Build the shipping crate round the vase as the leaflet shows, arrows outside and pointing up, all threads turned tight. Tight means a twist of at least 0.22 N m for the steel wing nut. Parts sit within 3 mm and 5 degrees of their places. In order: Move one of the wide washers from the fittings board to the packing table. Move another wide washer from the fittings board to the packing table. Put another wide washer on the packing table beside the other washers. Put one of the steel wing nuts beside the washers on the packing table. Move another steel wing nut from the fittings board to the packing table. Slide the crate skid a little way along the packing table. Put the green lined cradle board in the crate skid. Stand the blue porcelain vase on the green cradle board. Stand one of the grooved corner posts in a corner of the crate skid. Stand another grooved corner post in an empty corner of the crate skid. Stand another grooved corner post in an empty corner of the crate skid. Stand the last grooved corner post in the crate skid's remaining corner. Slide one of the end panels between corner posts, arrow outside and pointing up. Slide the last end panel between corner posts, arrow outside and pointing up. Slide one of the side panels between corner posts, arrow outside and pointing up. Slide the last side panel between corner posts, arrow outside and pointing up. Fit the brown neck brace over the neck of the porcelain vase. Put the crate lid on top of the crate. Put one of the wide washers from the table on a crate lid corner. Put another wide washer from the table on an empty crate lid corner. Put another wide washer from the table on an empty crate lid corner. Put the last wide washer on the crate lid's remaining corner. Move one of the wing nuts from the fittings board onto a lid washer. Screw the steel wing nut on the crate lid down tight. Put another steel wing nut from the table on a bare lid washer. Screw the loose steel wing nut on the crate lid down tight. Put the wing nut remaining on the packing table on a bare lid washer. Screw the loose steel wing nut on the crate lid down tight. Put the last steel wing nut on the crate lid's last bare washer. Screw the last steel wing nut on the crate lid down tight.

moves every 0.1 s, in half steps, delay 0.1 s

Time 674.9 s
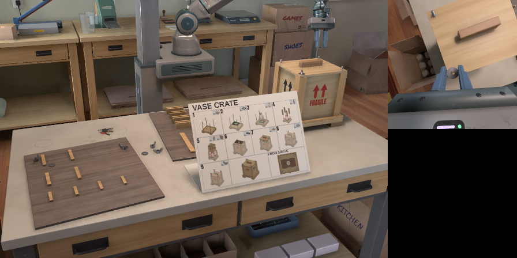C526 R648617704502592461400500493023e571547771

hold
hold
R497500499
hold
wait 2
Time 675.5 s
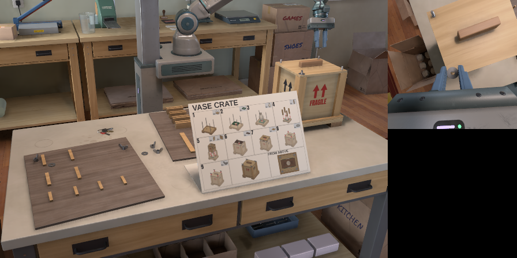C526 R647617704503592461400500493023e571546771

R500512500
R502524499
R502536499
R503538501
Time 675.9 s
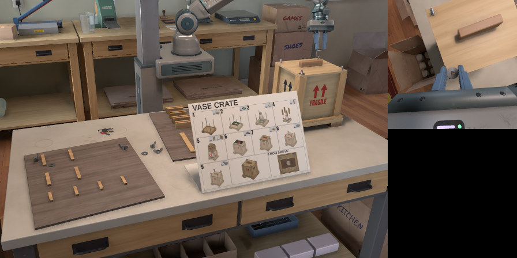C526 R648620704502592461400500493023e571547771

R501532502
R500524500
R500516500
R500508500e503506507
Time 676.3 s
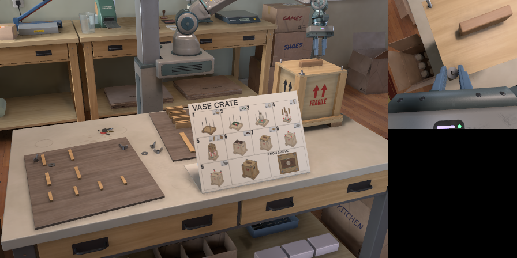C526 R648627704502592461400500493023e573550772

R500506500
hold
hold
hold
R500502500
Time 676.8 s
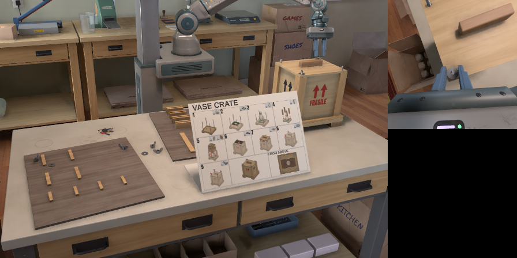C526 R648628704502592461400500493023e573551772

R500504500
R500508500
R500512500
R500510500
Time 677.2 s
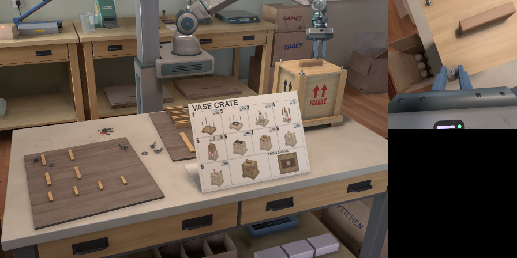C526 R648629704502592461400500493023e574551772

R500508500500500500513
hold
hold
hold
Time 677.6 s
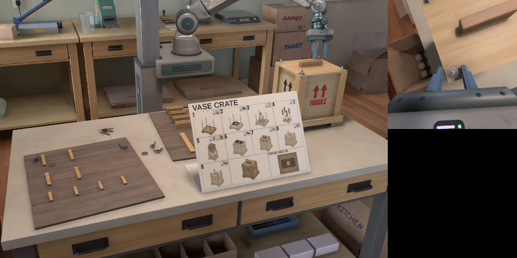C526 R648630704502592461400500493036e574552773

R500496500
R500486500
R496474502
R486458507
R468448513
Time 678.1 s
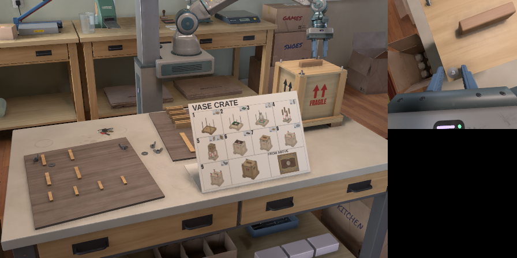C526 R647628704502592461400500493036e573550773

R443456520
R421472529
R407488537
R401494538
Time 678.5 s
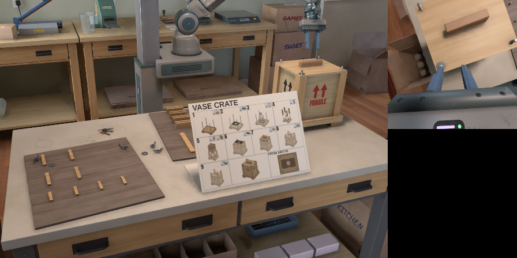C526 R637619709503592461400500493036e564539778

R398500537
R396502533
R398508522503502501500
R402512509503504501500
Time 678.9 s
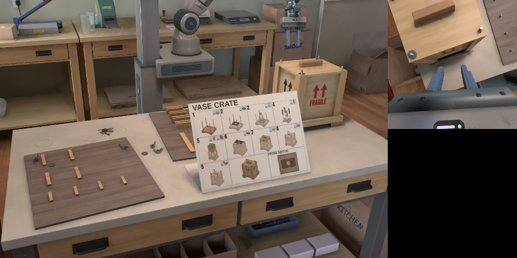C526 R616618717503592461400500493036e549526786

R406518489501506502500
R411522476501508502500
R413528457501510502500
R417532442501512502500
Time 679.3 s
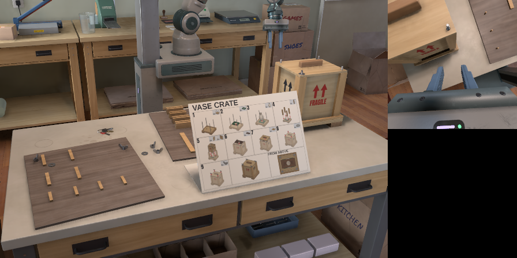C526 R596622716502592461400500497036e538519786

R420536434502512499500
R420536429502512499500
R419536428500512500500
R421536427501512502500
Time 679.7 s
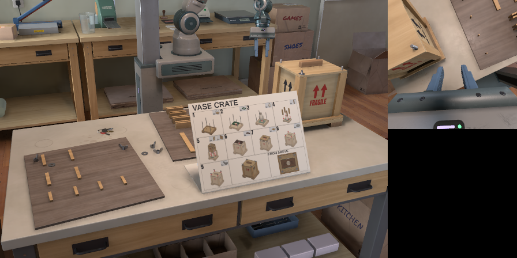C526 R578629703498593462400500505036e538517778

R422536428501512502500
R421536427500512500500
R419536428500512500500
R419536428502514499500
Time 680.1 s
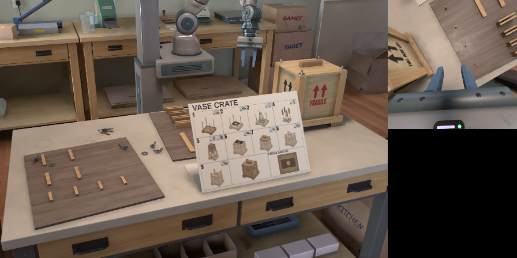C526 R561637687495593463401500514036e541518766

R419536428502514499500
R418538426500512500500
R418536426500512500500
R420536425500512500500
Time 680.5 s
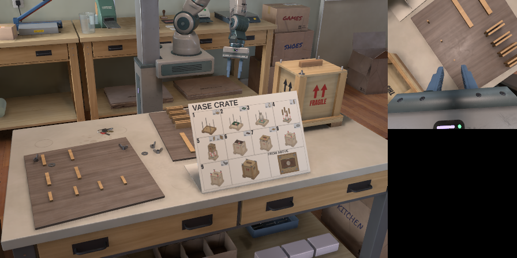C526 R544645672491593465403500523036e540521748

R421536427500512500500
R421536427502512499500
R420534429502512499500
R419534428500512500500
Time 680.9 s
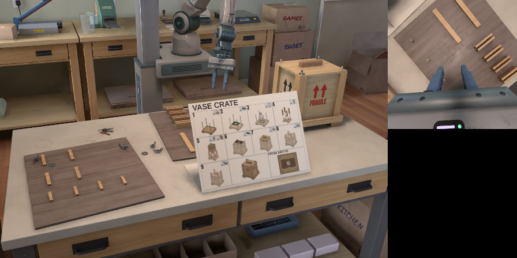C526 R525654655488594467406500533036e533528724

R420536429500512500500
R420536429500512500500
R419536428500512500500
R421534427500512500500
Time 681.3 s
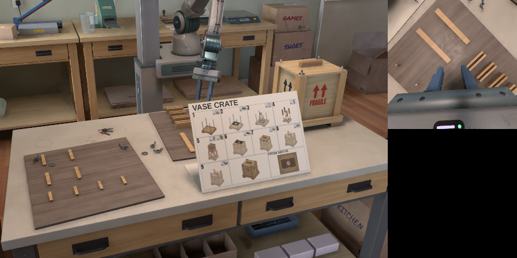C526 R510660642486594468409500541036e527533712

R421534427500512500500
R421536427500512500500
R422536428499512498500
R422536428501512497500
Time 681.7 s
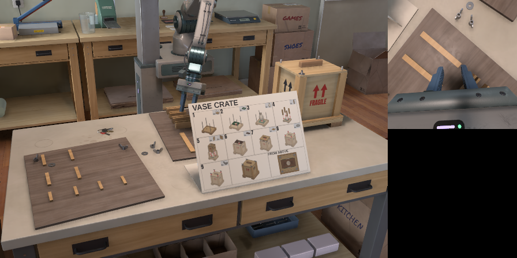C526 R493668626483594470413499549036e517544698

R419534428500514500500
R420536429500512500500
R422536428500512500500
R422534428500512500500
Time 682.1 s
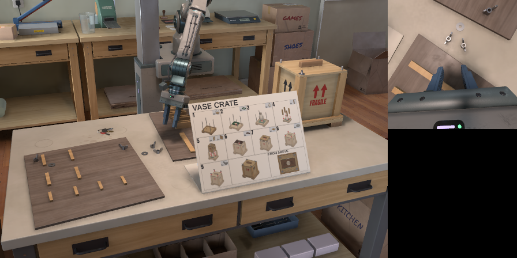C526 R476676611481594473418500557036e507557686

R425534429500512500500
R430532436500510500500
R446524452500508500500
R468514469
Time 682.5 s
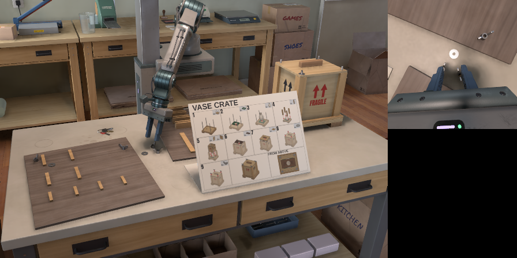C526 R458684596479595476423499564036e495578677

R487504486498502501500
R496500495
hold
hold
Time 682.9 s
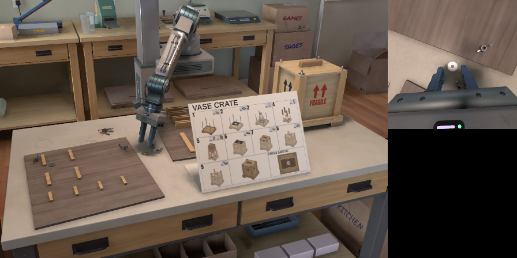C526 R455685593479595476424499565036e493581677

R500508500
R497518499
R494532496
R493538494
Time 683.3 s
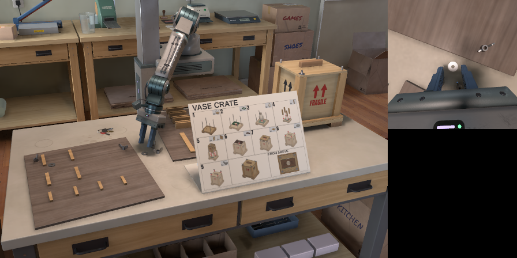C526 R455687593478595476424499565036e493583676

R495538494
R496528495
R496518497
hold
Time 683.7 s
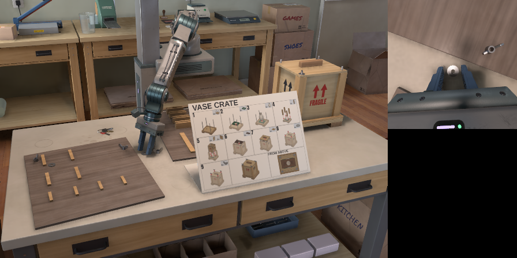C526 R454695592478595476424499565036e491590675

R499506498500500500503
hold
R501506497500500500481
hold
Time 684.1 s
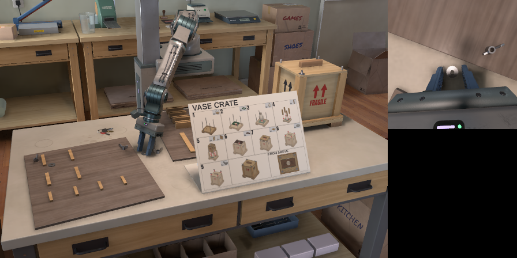C526 R454695592479595476424500565038e491590675

hold
hold
hold
R498506501500500500495
hold
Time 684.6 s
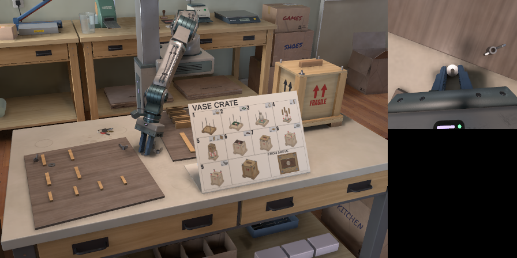C526 R454695591479595475424500565023e491590675

hold
R499494503
R502480504
R514454507
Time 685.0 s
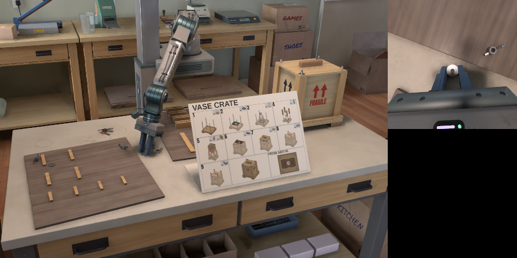C526 R454694591479595475424500565023e491589675

R528438513
R551436520
R571444528
R584450533
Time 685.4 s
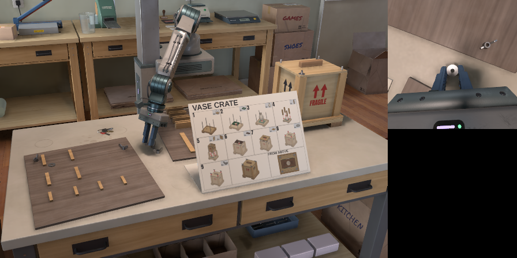C526 R462683594479594475424500565023e500575679

R588454536500502500500
R590456537
R595456537
R596456539502500499500
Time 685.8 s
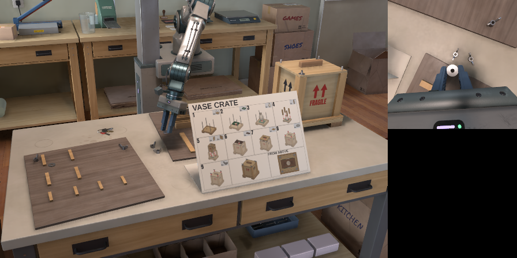C526 R481673602479594475425500566023e514562686

R593458538
R592458536
R592458536
R595458537
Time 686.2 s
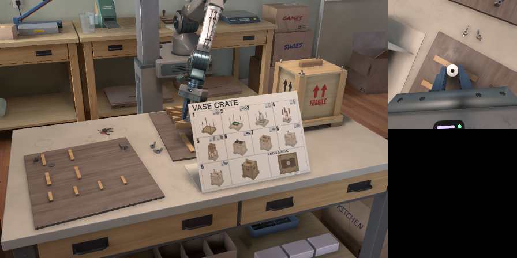C526 R501664609479595475424500565023e528554695

R596458539
R595456537
R593458538
R592458536e538476548
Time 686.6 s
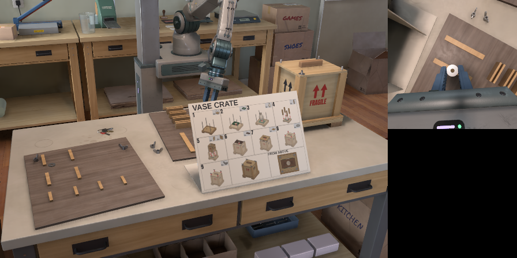C526 R521655617479595475424500565023e539548706

R592458536
R593458538
R596456539
R595456537
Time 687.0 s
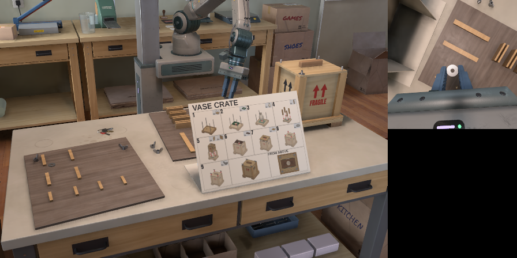C526 R538647623479595476424500565023e545545713

R594458535
R591458534
R592458536
R593458538499500498500
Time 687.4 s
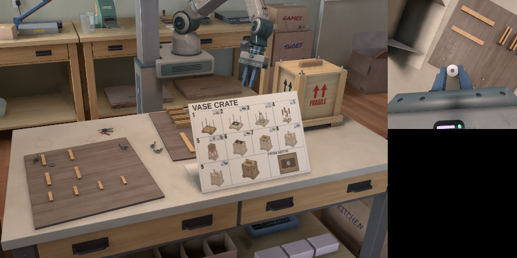C526 R558638631478595476424500565023e552543723

R596456539
R595456537
R594458535
R592460536
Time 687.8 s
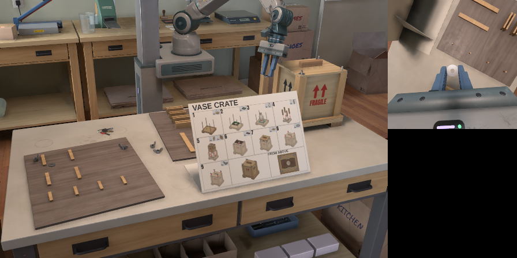C526 R578628639479595475424500565023e557543730

R592460536
R590458535
R584462533500500500500
R563472526
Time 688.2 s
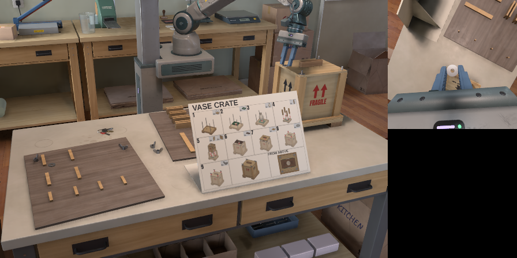C526 R597620646479595475424500565023e562547733

R538484515
R516492506
hold
hold
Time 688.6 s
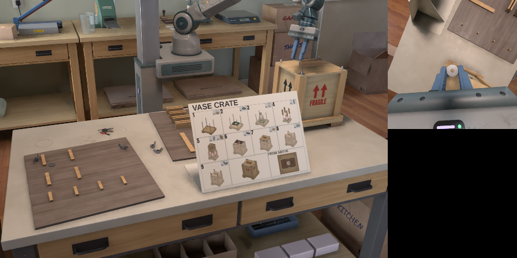C526 R607615649479595475424500565023e565551733

hold
B503500500
B512500500
B526500500
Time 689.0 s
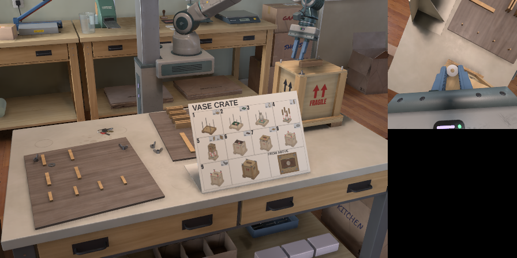C526 R608615650479595476424500565023e567551733

B540500500
B551500501
B558500501
R501500502 B563500501
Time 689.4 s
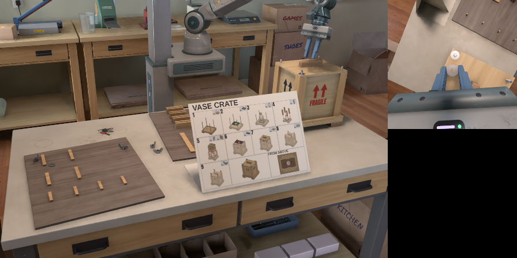C526 R624615655479595476424500565023e579551738

B564500500
B563500500
B558500500
B550500500
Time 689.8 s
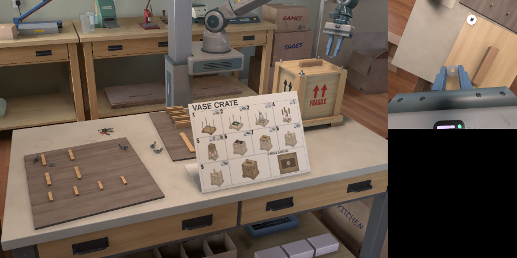C526 R652616665479595475424500565023e610551749

B539500500
B526500500
B512500500
hold
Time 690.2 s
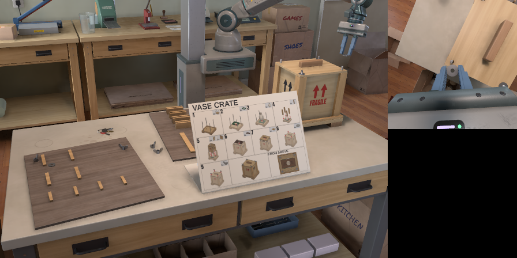C526 R664616669479595475424500565023e622551753

hold
hold
hold
hold
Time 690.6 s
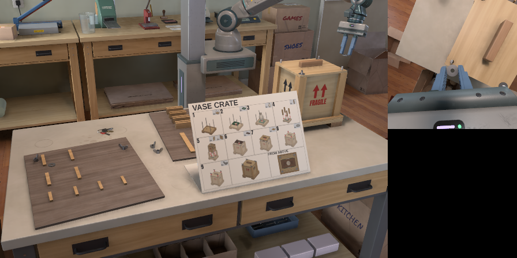C526 R663615669479595475424500565023e621551753

hold
R500506500
R501514502
R502518504
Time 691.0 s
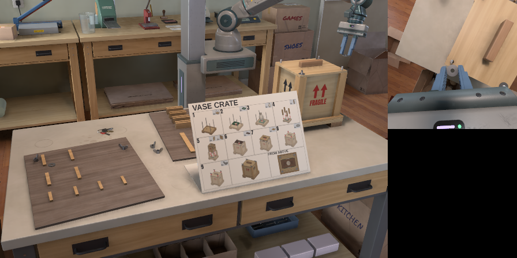C526 R663617669479595476424500565023e622551753

R503516501
hold
R500504500
hold
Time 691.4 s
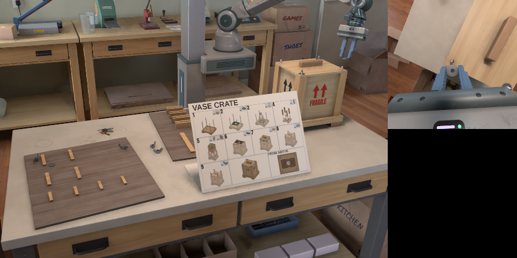C526 R664619669479595476424500565023e622552753

hold
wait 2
R495506494
R491516486
R486526480
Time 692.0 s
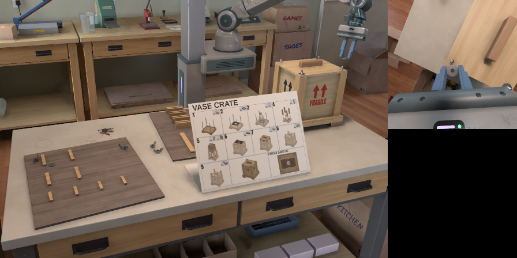C526 R663620669479595475424500565023e622553752

R486530480
R491528486
R497522495
R500516500
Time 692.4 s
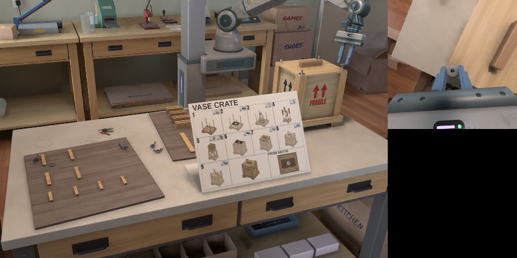C526 R661625665479595476424500565023e622554750

R500510500
hold
hold
hold
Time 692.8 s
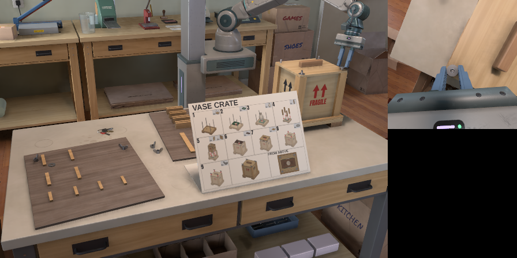C526 R661628665479595476424500565023e623555750

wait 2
R501502502
R501506502
R500510500
R500512500
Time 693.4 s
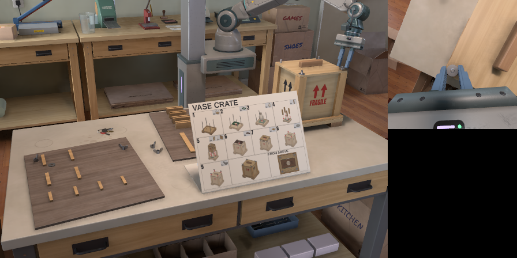C526 R661629665479595476424500565023e623556750

R500510500
R500506500500498500513
hold
R500502500500500500500
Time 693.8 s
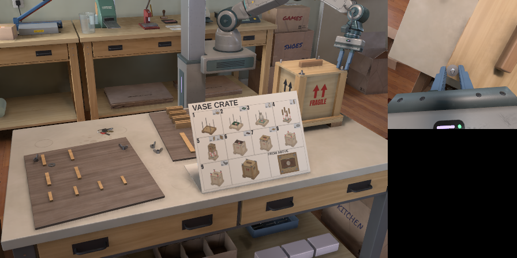C526 R661630665479595475424500565036e623556750

R500500500
R500498500
R500488500
R497474499
R487456495500494500500
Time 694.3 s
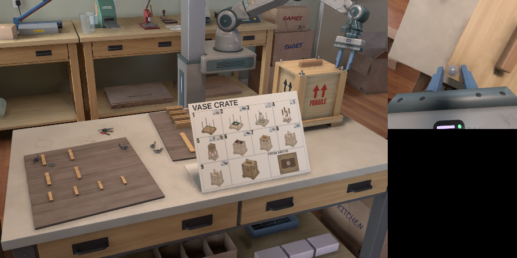C526 R661630665479595476424500565036e623556750

R472448491502486499500
R445456482504474498500
R425470473505464497500
R411484467507458497500
